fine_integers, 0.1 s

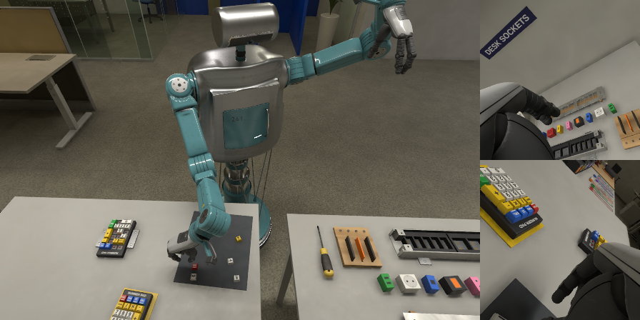R 531 -364 52, 0 -1 -100, -40 -92 1, 11, tips 15 29 125, 15 65 125, 6 44 74. L 397 319 530, 0 0 -100, -100 0 0, 96, tips 15 12 123, 21 -106 124, 4 -106 125. Base. Camera 939 -332 819, -69 26 -68, 35 94 0
53083,-36397,5207,30672,-6426,49,1073,1472,2864,12470,1542,6507,12508,637,4367,7385,39676,31939,53024,22213,-22179,-17,9600,1512,1197,12310,2122,-10566,12424,412,-10619,12530,0,0,0

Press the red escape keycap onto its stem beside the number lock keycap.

53537,-33234,4307,30748,-6429,47,1053,1491,2874,12471,1526,6486,12501,633,4370,7451,39664,31969,52988,22211,-22174,-9,9600,1512,1197,12310,2122,-10566,12424,412,-10620,12530,0,8,4
